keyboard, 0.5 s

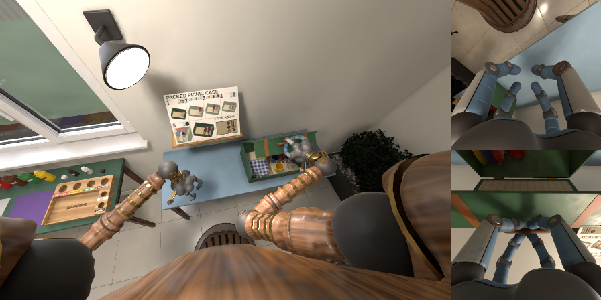R 388 740 530, -19 51 84, -77 -61 20, 14, tips 0 -18 175, 17 -1 175, -1 15 174, -15 1 172. L -190 858 276, 18 98 2, -91 17 -37, 40, tips 0 30 179, 29 0 179, 0 -29 179, -29 0 179. Base. Camera 1146, 0 84 54, 100 0 0

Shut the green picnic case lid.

R> d3 w27 q3 x14 B -2 35 -3.0
